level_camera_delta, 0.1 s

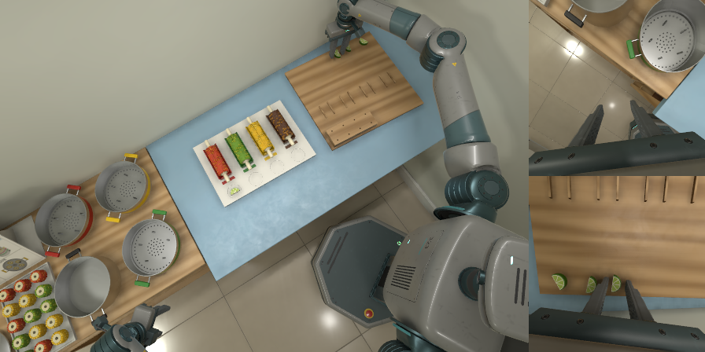R 237 1057 815, 0 100 0, -94 0 -35, 39. L -383 945 -207, 0 100 -1, 26 1 97, 62. Base. Camera 1086, -7 96 26, 100 7 0

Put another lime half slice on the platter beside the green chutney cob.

R500500500500500500497 L500500500500500500500
